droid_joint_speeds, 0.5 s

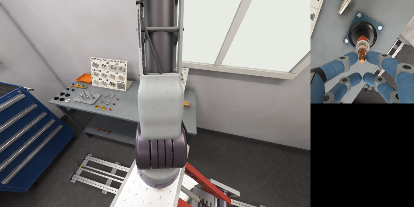R joints 64 25 121 0 33 165, 399 -414 1049, 1 -1 -100, -65 76 -1, 11, tips 18 -13 147, 18 14 147, -18 8 146, -18 -9 146. Torso joints 545. Base. Camera 160 117 1518, 28 -63 -72, -91 -41 0

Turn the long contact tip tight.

[0.05, -0.04, 0.08, 0.00, -0.04, -1.96, 0.89, 0.000, 0.000, 0.000, 0.000, 0.000, 0.000, 0.000, 0.008, 0.002, 0.000, -0.007, 0.002, 0.000, 0.000, 0.000, 0.000]
